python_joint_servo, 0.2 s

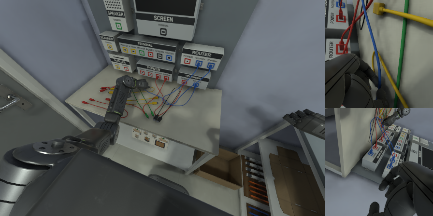R joints -18 65 26 118 99 -40 -103, 502 -360 1055, 90 -8 -42, 9 100 0, 13, tips 15 22 90, 15 57 91, 6 36 62, -8 34 55, -18 33 50. L joints 27 22 8 75 46 -62 -93, 643 363 857, 56 31 -77, -47 88 1, 0, tips 15 -30 90, 15 -47 92, 5 -37 56, -9 -35 49, -18 -35 45. Torso joints 731. Base. Head 21 52. Camera 123 26 1394, 57 22 -79, 35 -94 0
right.servo_j([-0.317, 1.141, 0.451, 2.062, 1.733, -0.693, -1.797])
right.gripper.move(0.013)
right.move_thumb(0.015, 0.022, 0.090)
right.move_index(0.015, 0.057, 0.091)
right.move_middle(0.006, 0.036, 0.062)
right.move_ring(-0.008, 0.034, 0.055)
right.move_little(-0.018, 0.033, 0.050)
left.servo_j([0.479, 0.377, 0.135, 1.301, 0.803, -1.088, -1.616])
left.gripper.move(0.000)
left.move_thumb(0.015, -0.030, 0.090)
left.move_index(0.015, -0.047, 0.092)
left.move_middle(0.005, -0.037, 0.056)
left.move_ring(-0.009, -0.035, 0.049)
left.move_little(-0.018, -0.035, 0.045)
torso.move(0.731)
base.move(0.000, 0.000, 0.000)
head.move(0.358, 0.908)

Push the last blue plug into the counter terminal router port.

right.move_thumb(0.015, 0.021, 0.090)
right.move_little(-0.018, 0.033, 0.049)
left.gripper.move(0.013)
left.move_thumb(0.015, -0.021, 0.092)
left.move_index(0.014, -0.058, 0.092)
left.move_middle(0.005, -0.037, 0.062)
left.move_ring(-0.009, -0.035, 0.052)
left.move_little(-0.017, -0.033, 0.049)
